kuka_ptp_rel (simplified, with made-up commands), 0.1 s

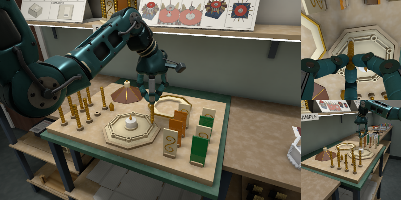R joints 34 5 108 -17 -77 -155, 378 -242 948, 0 0 -100, -48 88 0, 7, tips 0 -12 152, 10 6 152, -10 6 152. Torso joints 811. Base. Camera -156 -240 1242, 87 1 -49, 0 -100 -1

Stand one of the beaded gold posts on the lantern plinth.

PTP_REL {A1 0.11, A2 0.07, A3 -0.09, A4 0.07, A5 0.05, A6 -0.09}
GRIP(0.0)
